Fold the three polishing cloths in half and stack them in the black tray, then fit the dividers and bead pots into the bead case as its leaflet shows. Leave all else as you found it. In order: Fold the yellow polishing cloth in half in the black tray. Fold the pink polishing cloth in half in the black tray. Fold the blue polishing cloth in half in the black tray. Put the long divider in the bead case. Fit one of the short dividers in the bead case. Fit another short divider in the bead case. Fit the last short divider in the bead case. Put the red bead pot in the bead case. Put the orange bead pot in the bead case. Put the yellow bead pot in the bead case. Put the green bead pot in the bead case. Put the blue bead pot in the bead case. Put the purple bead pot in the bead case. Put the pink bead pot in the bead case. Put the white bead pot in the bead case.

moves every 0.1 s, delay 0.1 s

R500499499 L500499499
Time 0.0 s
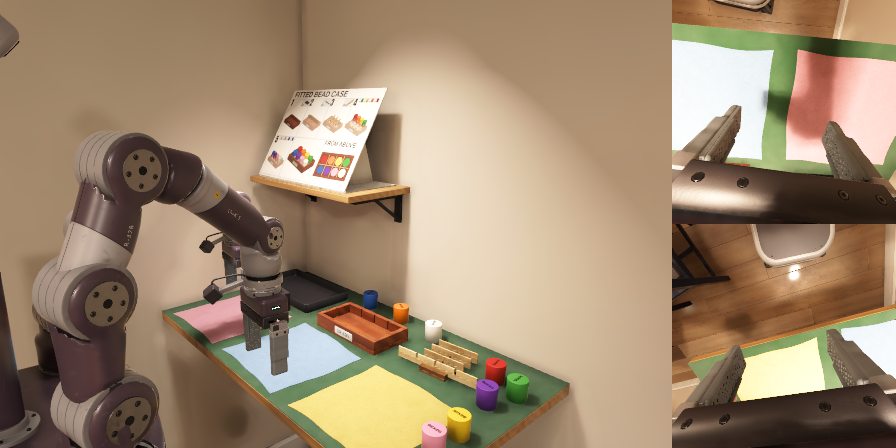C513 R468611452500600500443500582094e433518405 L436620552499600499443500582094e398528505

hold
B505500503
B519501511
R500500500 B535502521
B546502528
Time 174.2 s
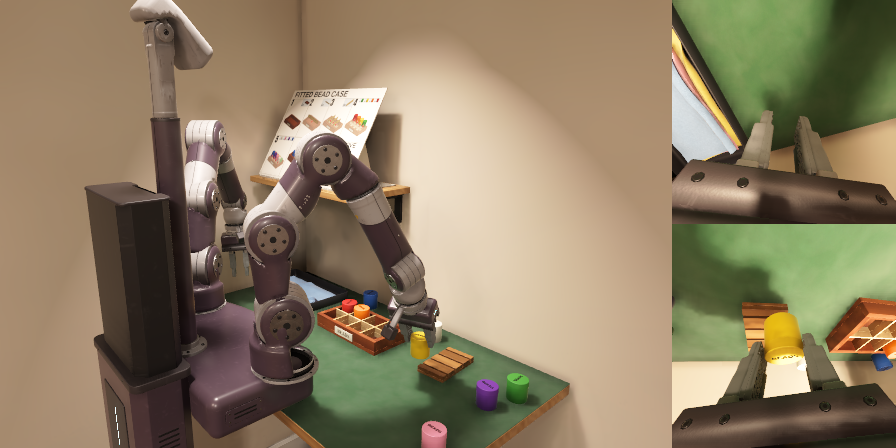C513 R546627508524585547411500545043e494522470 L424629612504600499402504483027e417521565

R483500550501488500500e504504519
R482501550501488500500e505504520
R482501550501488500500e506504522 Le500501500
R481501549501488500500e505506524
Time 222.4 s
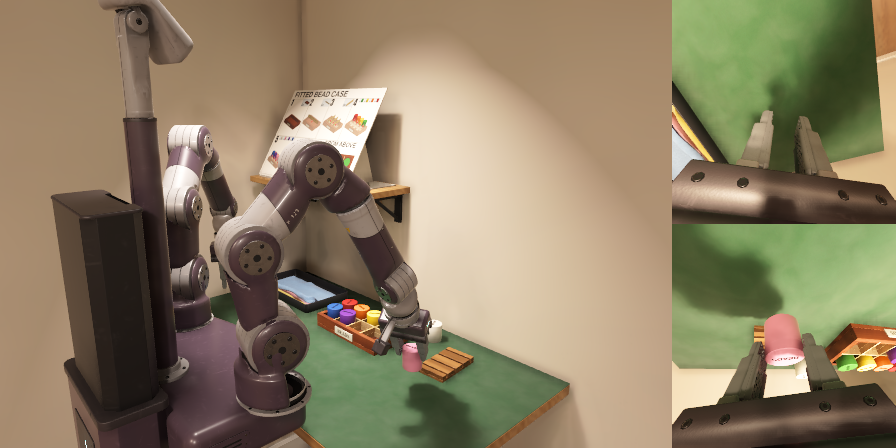C513 R540628495522585547409500542043e490524449 L422630587504600499402504483027e415523539

R482499545501491500500
R480499544501490500500
R479500543501490500500
R478500542501490500500
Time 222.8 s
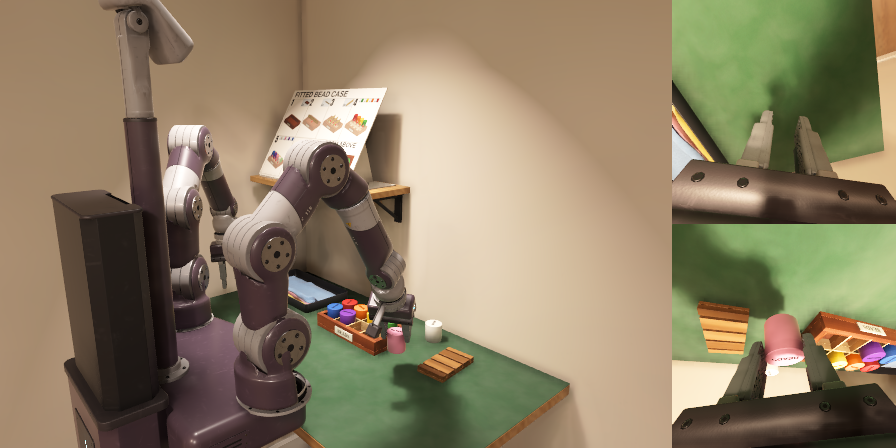C513 R533628514516585550405500530043e492525457 L422630588504600499402504483027e415523539

R478500541501491500500
R479500541501491500500
R480501539501492500500
R482501536501493500500
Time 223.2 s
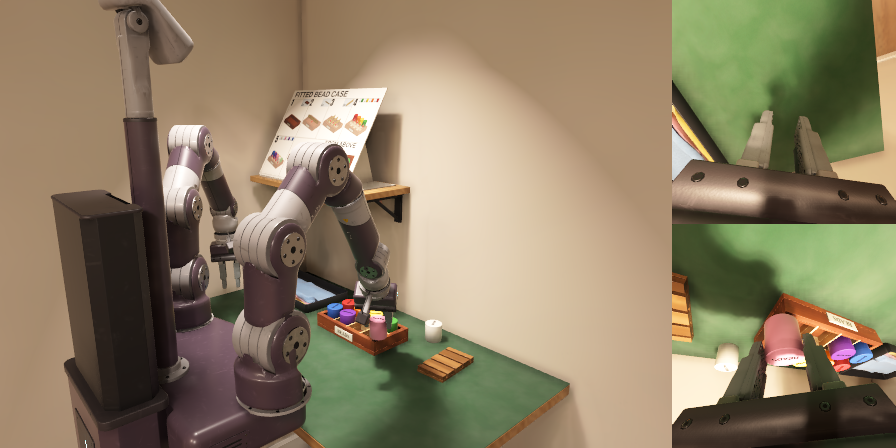C513 R523628532509585552401500517043e492527466 L422630588504600499402504483027e415523539

R485501533501495500500
R487502530500496500500
R490502523
R493501515501498500500
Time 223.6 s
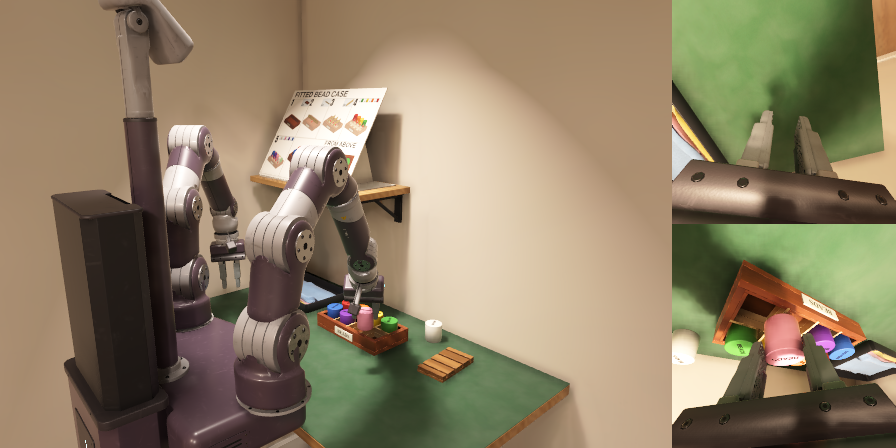C513 R517630546505585552400500510043e492529476 L422630588504600499402504483027e415523539

R496500507
hold
R500499499
hold
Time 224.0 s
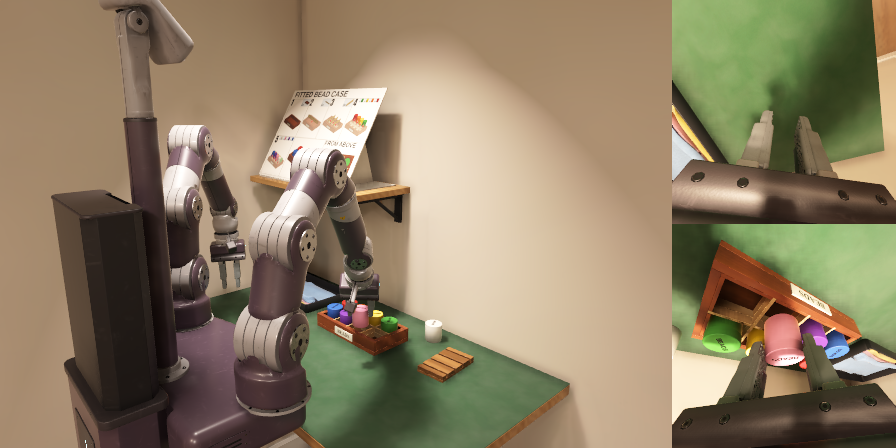C513 R514630550504585553400500508043e492530479 L422630588504600499402504483027e415523539

hold
R500500499
R500502499
R500506498
R500509498
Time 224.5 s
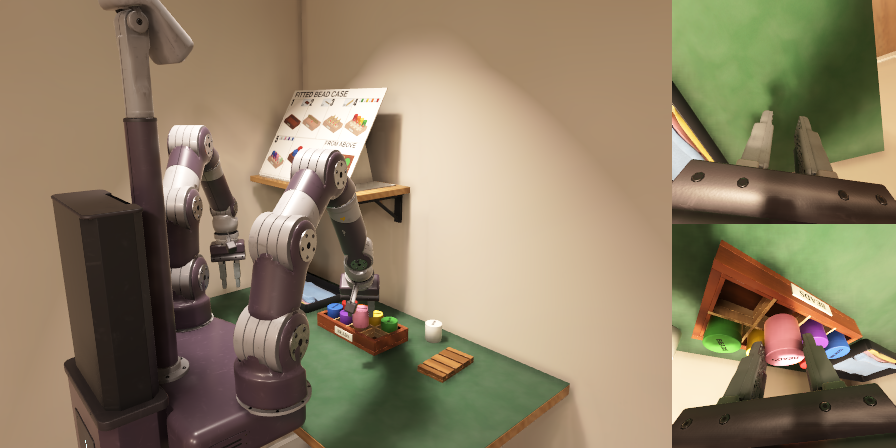C513 R515631550504585553400500508043e492531479 L422630588504600499402504483027e415523539

R500511498
R500511499
R500510499
R499507499
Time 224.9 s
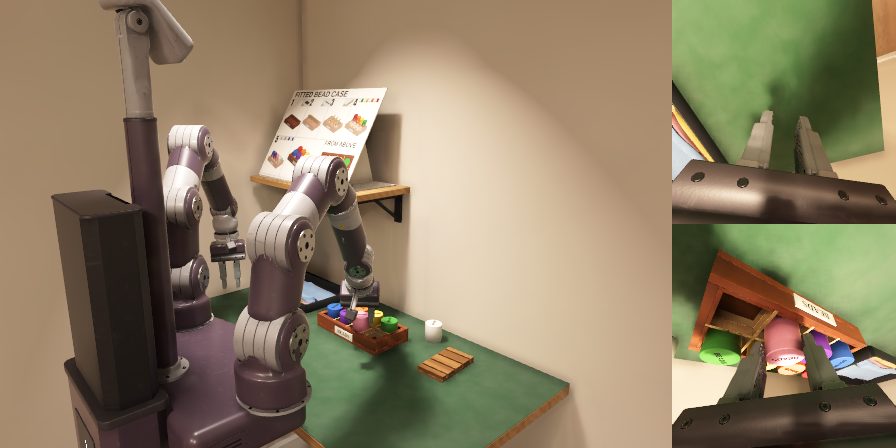C513 R515635550504585553400500508043e493535480 L422630588504600499402504483027e415523539

R499503498
hold
hold
hold
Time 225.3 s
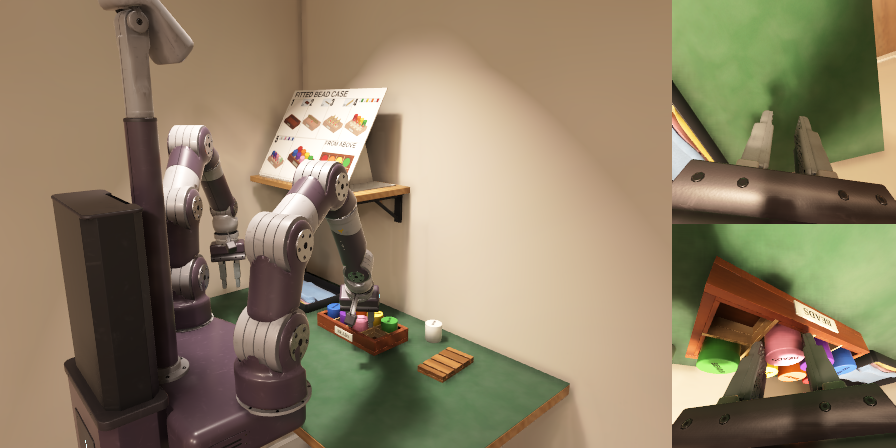C513 R514638550504585553400500508043e493536480 L422630588504600499402504483027e415523539

hold
hold
hold
R500499498
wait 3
R500499499500500500506
hold
hold
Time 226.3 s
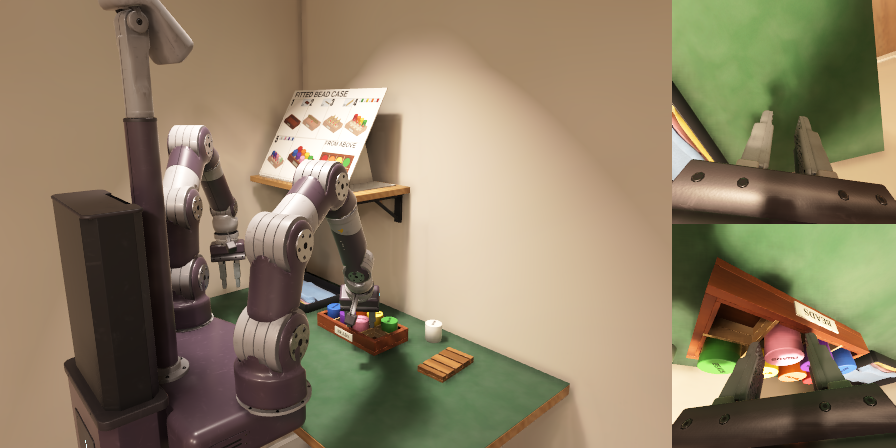C513 R515637550504585553400500508049e493536480 L422630588504600499402504483027e415523539

hold
R500498499
R500496498
R499493498
R500489498
R500486497
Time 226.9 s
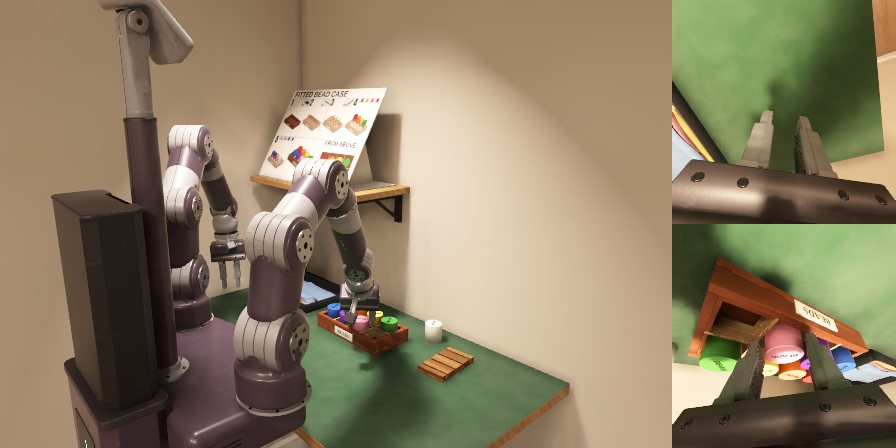C513 R514636550504585553400500508049e492535479 L422630588504600499402504483027e415523539

R500485495
R500488496
R500493497
hold
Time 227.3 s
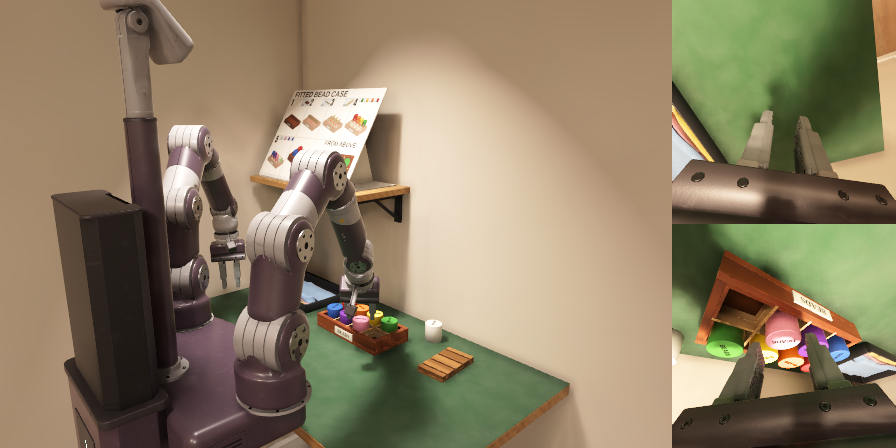C513 R515631548505585553400500508049e492531477 L422630588504600499402504483027e415523539

hold
hold
R509498498500501500503
R519497496500503500508
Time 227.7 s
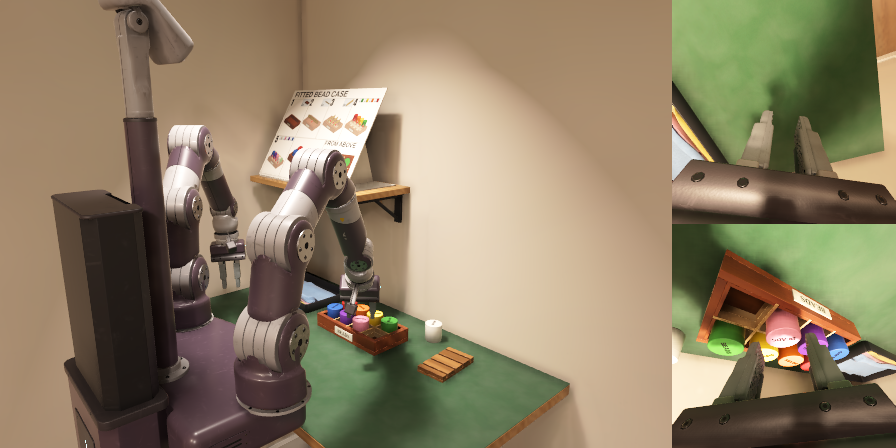C513 R515630548504585553400500508049e492530477 L422630588504600499402504483027e415523539

R531497494500505500500
R540498494500506500500
R547499494500507500500
R549500495500507500505
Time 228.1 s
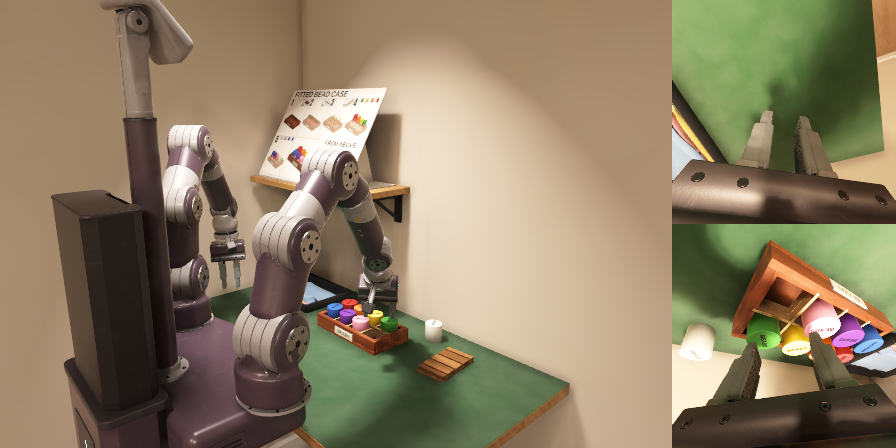C513 R529630546508585552401500515057e497531477 L422630588504600499402504483027e415523539

R550500497501508500500
R549502498501508500500
R547504501500507499500
R542506503500505499500
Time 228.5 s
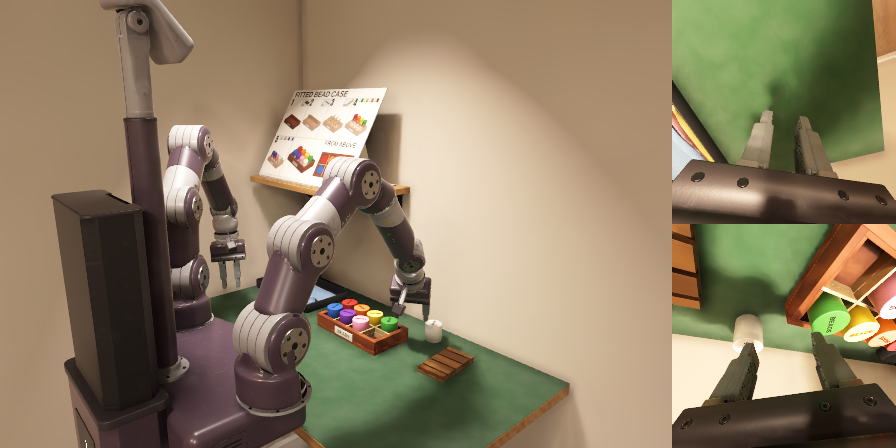C513 R550631546512585551403499525062e507535478 L422630588504600499402504483027e415523539

R532506505500504499500
R521504504501503499500
R510501502
hold
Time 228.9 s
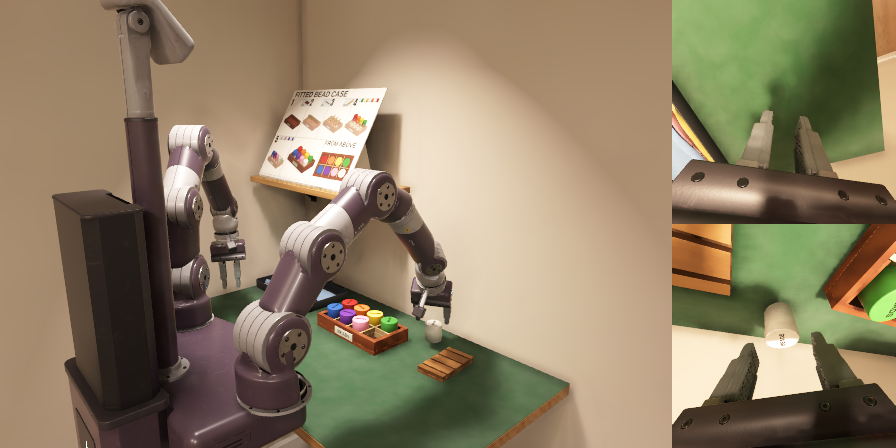C513 R562633548516585550405500530062e515541481 L422630588504600499402504483027e415523539

hold
hold
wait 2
R500504500500500500497
R500508501
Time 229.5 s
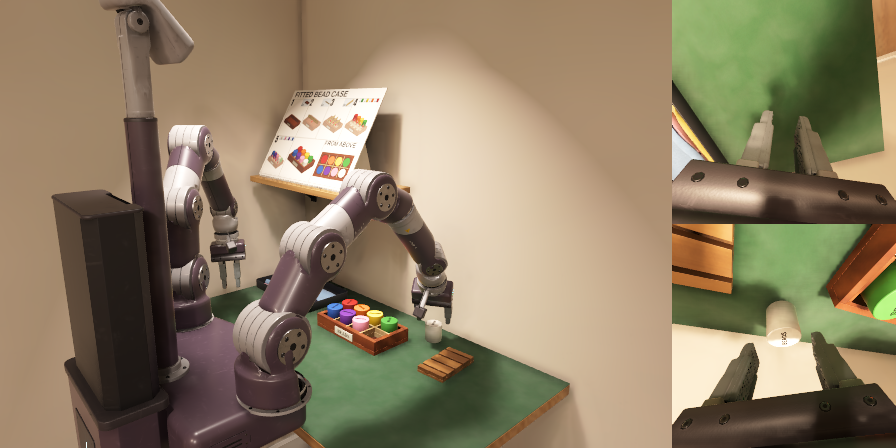C513 R562633548516585551405500530062e515541481 L422630588504600499402504483027e415523539

R501513503500500500497
R501515503
R500513502500500500497
R500508501
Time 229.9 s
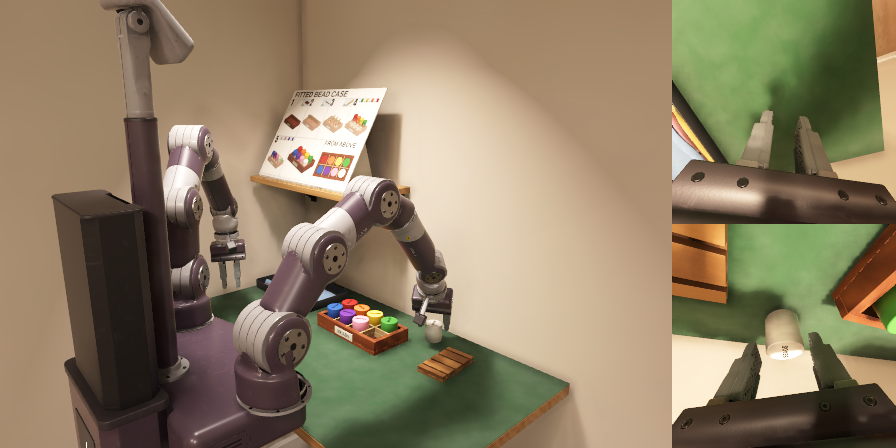C513 R562639549516585551405500530053e517545483 L422630588504600499402504483027e415523539

R500504500
hold
hold
R500499499500500500497
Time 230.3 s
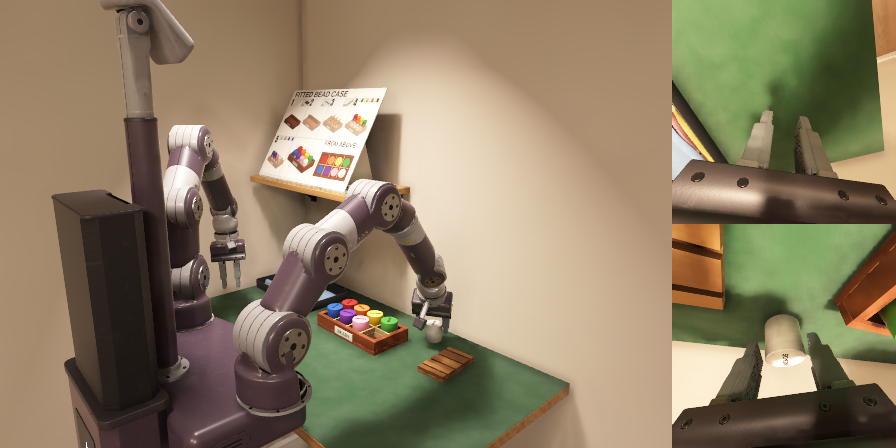C513 R563641550516585550405500530053e517546484 L422630588504600499402504483027e415523539

hold
R500499499500500500497
hold
R499499499500500500497
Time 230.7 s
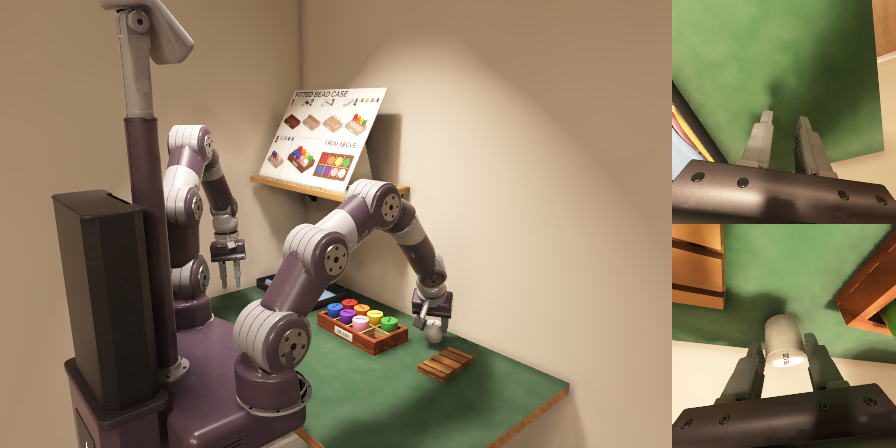C513 R563641550516585550405500530047e517546484 L422630588504600499402504483027e415523539

hold
R500499499500500500497
hold
R500499499500500500497
hold
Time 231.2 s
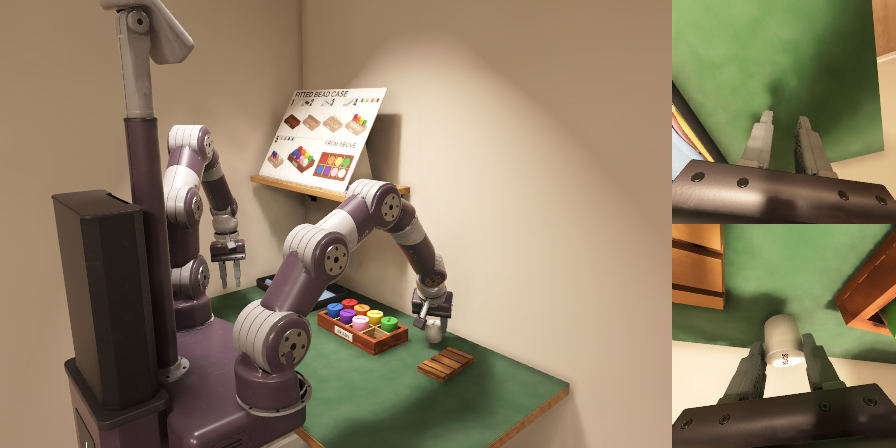C513 R563641550516585550405500530043e517546484 L422630588504600499402504483027e415523539

hold
R499493499501500500497
R497486497
R492481493500499500500
R487479488500498500500
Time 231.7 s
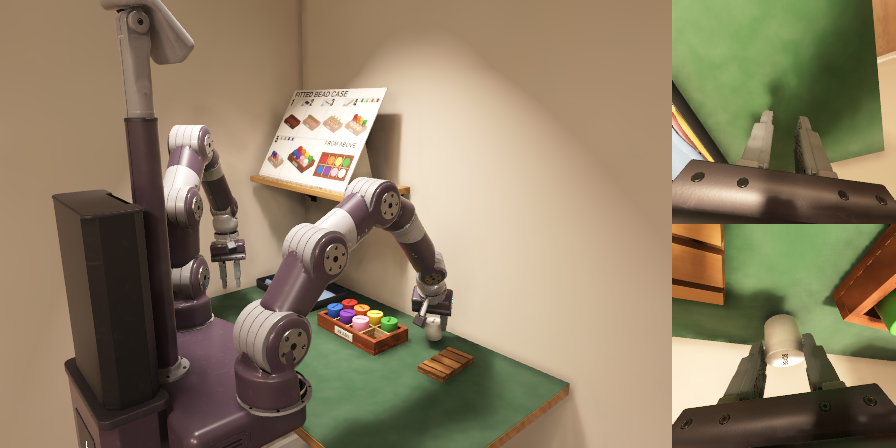C513 R562638549516585551405500530043e516545483 L422630588504600499402504483027e415523539

R480479483500496500500
R473483479500495500500
R467488476500494500500
R463492475500493500500
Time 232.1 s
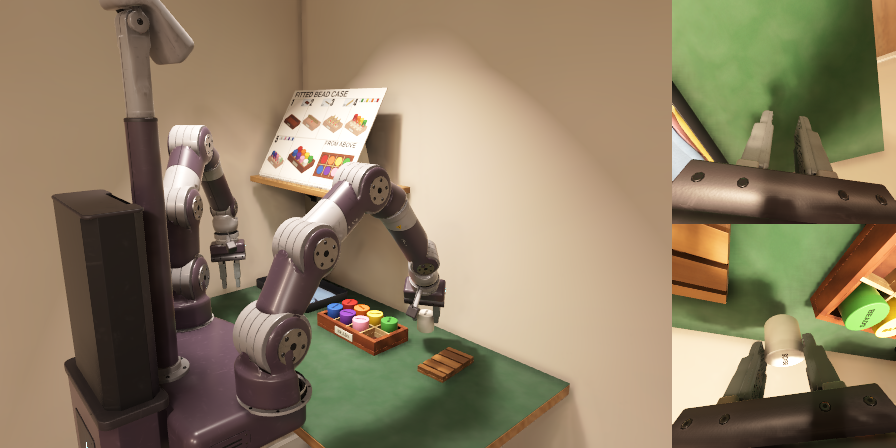C513 R554630543514585551403500526043e510536477 L422630588504600499402504483027e415523539

R461495477499493501500
R459498481499493501500e482487487
R460500490500493501500e483490493
R463501499500494500500
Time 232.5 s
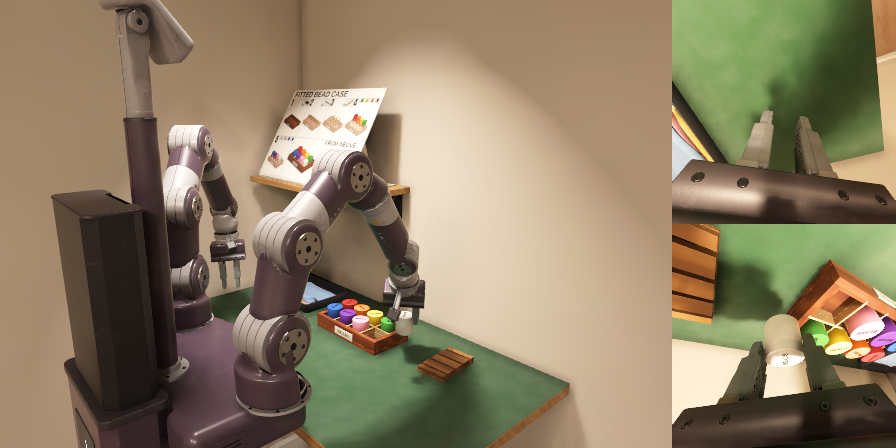C513 R539628534509585552401500516043e502530470 L422630588504600499402504483027e415522539

R469503508499495500500
R475503514500496500500
R483504514500497501500
R489502511
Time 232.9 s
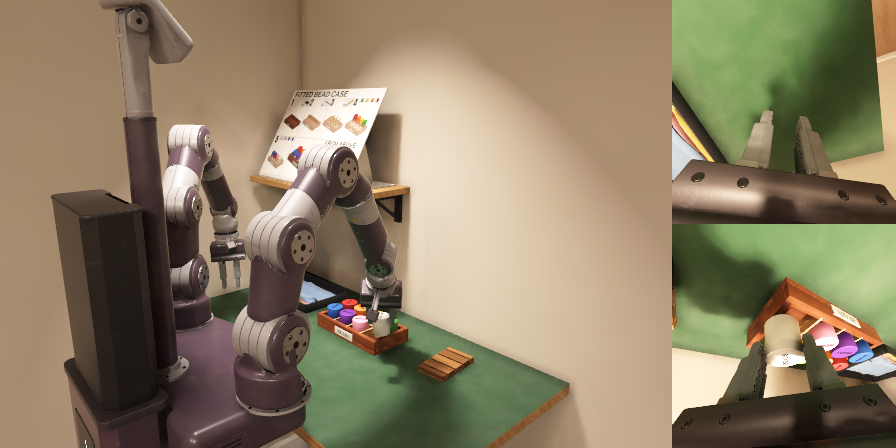C513 R526630537506585553400501509043e496529471 L422630588504600499402504483027e415522539

R495500506
R498499501
hold
hold
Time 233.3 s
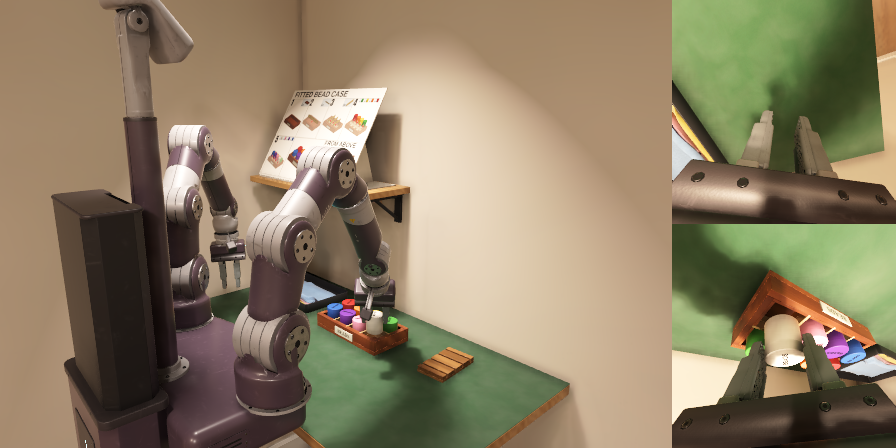C513 R523630540504585552400500508043e496529473 L422630588504600499402504483027e415522539

R500500499
R500502500
R500506500
R500509499
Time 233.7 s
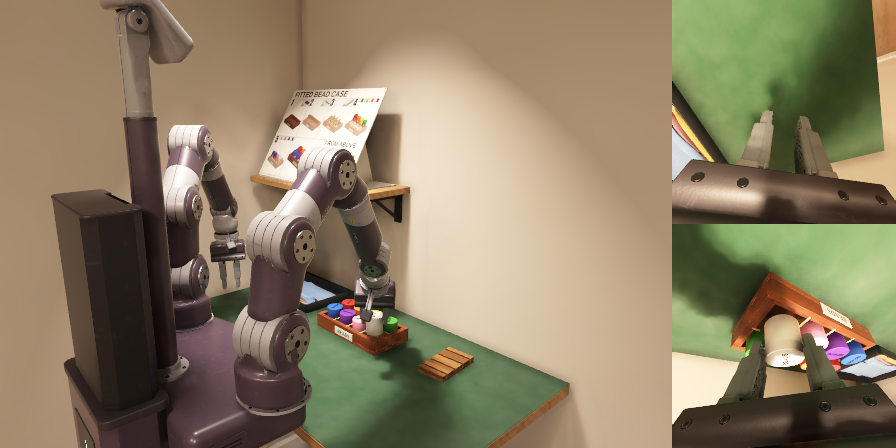C513 R523631540504585553400500508043e496530473 L422630588504600499402504483027e415522539

R499511498
R499512498
R499510498
R500508499
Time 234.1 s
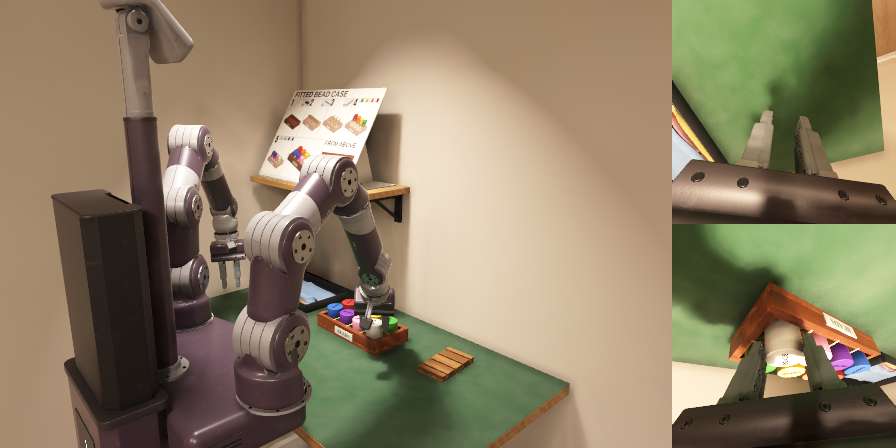C513 R523636540504585553400500508043e497533474 L422630588504600499402504483027e415522539

hold
R500501499
hold
hold
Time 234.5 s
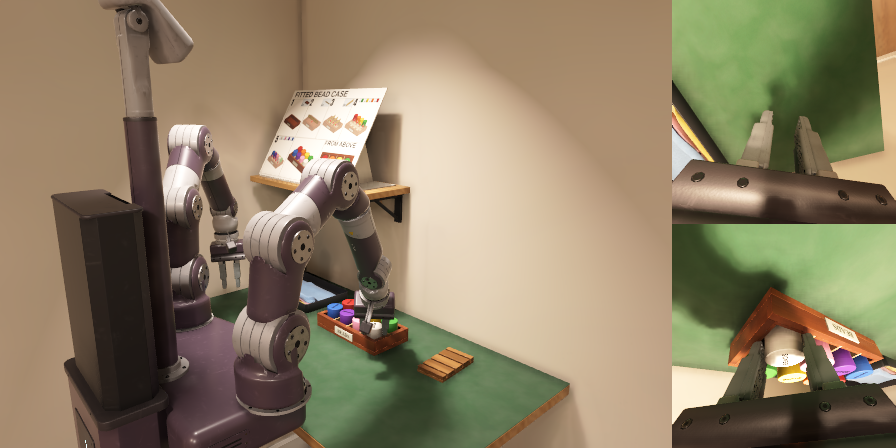C513 R523638540504585553400500508043e497535475 L422630588504600499402504483027e415522539

R500500499500500500506
hold
hold
hold
R500498499
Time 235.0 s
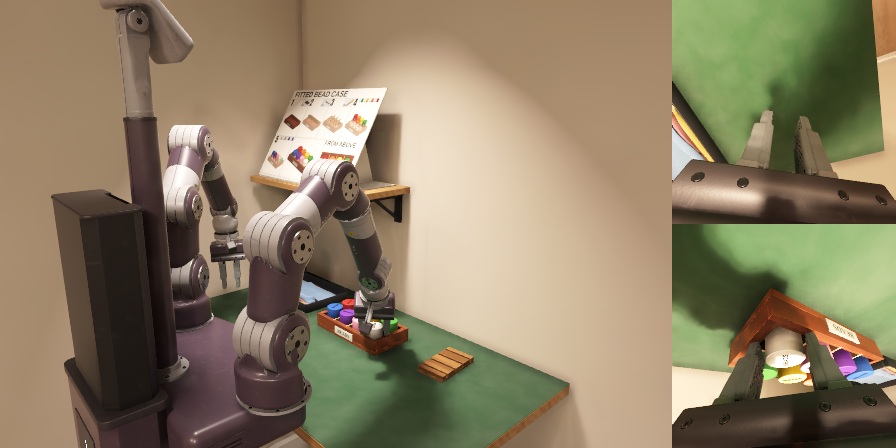C513 R523638540504585553400500508049e497535475 L422630588504600499402504483027e415522539

R500497498
R500495498
R499491498
R499487497
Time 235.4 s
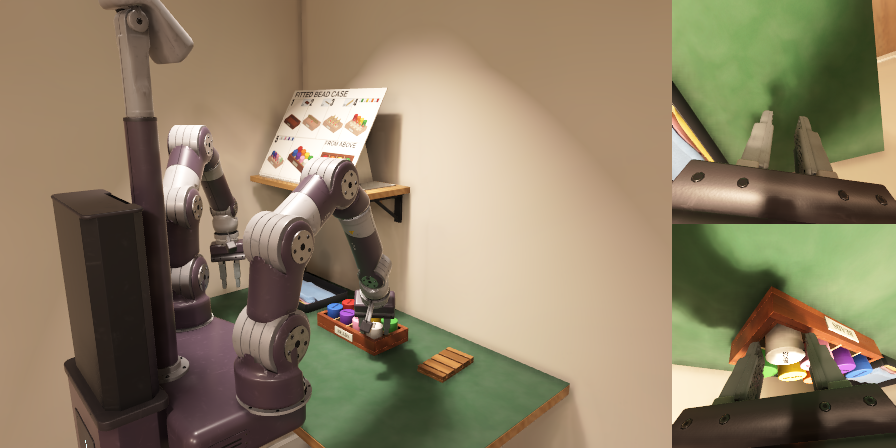C513 R523637540504585553400500508049e497534475 L422630588504600499402504483027e415522539

R500484496
R501484495500500500503
R501486491
R502487485499501500506
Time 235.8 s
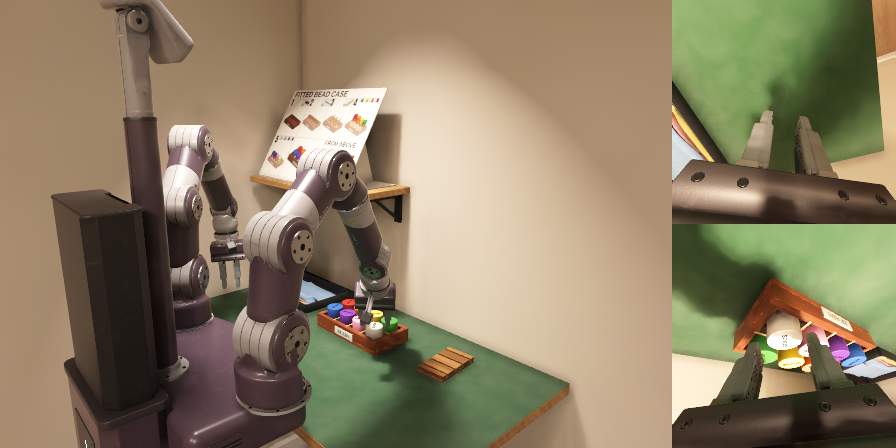C513 R523631538504585553400500508052e496530472 L422630588504600499402504483027e415522539

R503485477498503500500
R505484471498505500508
R506485465498506501500
R507488461497507501508
